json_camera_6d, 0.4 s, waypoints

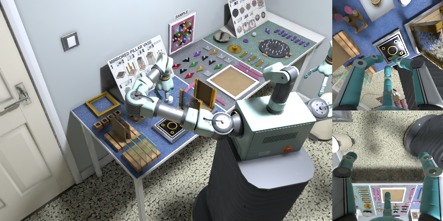R 822 -142 1612, -1 69 73, -98 15 -15, 142, tips 0 -82 147, 71 41 147, -71 41 147. L -7 -68 1625, 1 66 75, 71 -53 46, 22, tips 0 19 146, 16 -9 147, -17 -9 147. Base. Camera 1329, 1 -68 -73
{"right": {"position": [0.822, -0.142, 1.612], "rotation": [0.207, 0.714, -0.669, -0.978, 0.146, -0.146], "gripper": 0.142, "thumb": [0.000, -0.082, 0.147], "index": [0.071, 0.041, 0.147], "middle": [-0.071, 0.041, 0.147]}, "left": {"position": [-0.007, -0.068, 1.625], "rotation": [-0.705, -0.527, 0.476, 0.709, -0.534, 0.460], "gripper": 0.022, "thumb": [0.000, 0.019, 0.146], "index": [0.016, -0.009, 0.147], "middle": [-0.017, -0.009, 0.147]}, "base": [0.000, 0.000, 0.000]}

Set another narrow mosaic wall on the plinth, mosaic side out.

{"right": {"position": [0.822, -0.142, 1.612], "rotation": [0.207, 0.713, -0.670, -0.978, 0.147, -0.145], "gripper": 0.142, "thumb": [0.000, -0.082, 0.147], "index": [0.071, 0.041, 0.147], "middle": [-0.071, 0.041, 0.147]}, "left": {"position": [-0.163, -0.016, 1.587], "rotation": [-0.682, -0.542, 0.491, 0.731, -0.503, 0.461], "gripper": 0.021, "thumb": [0.000, 0.019, 0.146], "index": [0.016, -0.009, 0.146], "middle": [-0.016, -0.009, 0.146]}, "base": [0.000, 0.000, 0.000]}
